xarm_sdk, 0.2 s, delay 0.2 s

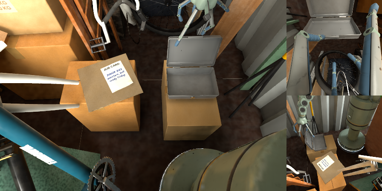R 695 64 593, 25 1 -97, 80 57 21, 104, tips 0 -58 191, 136 -44 168, 34 47 191, -34 47 191, -139 -45 165. Camera 56 262 1162, 45 4 -89, 1 -100 -4
arm.set_servo_cartesian([695.4, 63.7, 593.2, 167.9, 7.5, 123.8])
arm.set_gripper_position(484)
arm.move_thumb(0.0, -58.4, 191.5)
arm.move_index(135.5, -44.0, 168.3)
arm.move_middle(34.0, 46.8, 191.4)
arm.move_ring(-34.2, 47.1, 191.1)
arm.move_little(-138.5, -45.0, 165.3)

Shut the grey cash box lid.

arm.set_servo_cartesian([677.8, 64.7, 535.5, 168.1, 7.5, 124.1])
arm.set_gripper_position(485)
arm.move_thumb(0.0, -58.5, 191.5)
arm.move_index(138.7, -45.4, 164.9)
arm.move_middle(33.6, 47.4, 190.9)
arm.move_ring(-34.5, 47.2, 191.1)
arm.move_little(-137.9, -45.2, 164.9)
